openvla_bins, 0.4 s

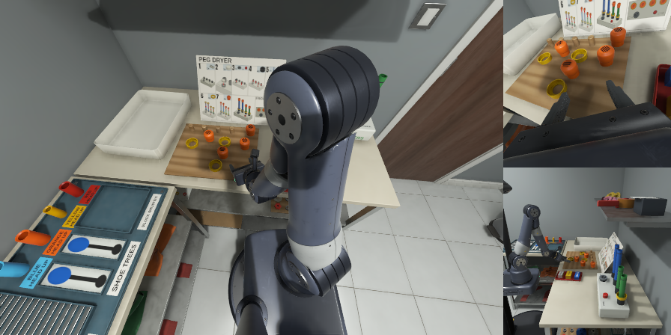R -42 -14 699, -34 -35 87, 92 -33 23, 72. Base. Head 0 56. Camera 643, 0 -56 -83

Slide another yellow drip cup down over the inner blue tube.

126 128 128 128 129 128 168 120 196 128 128 128
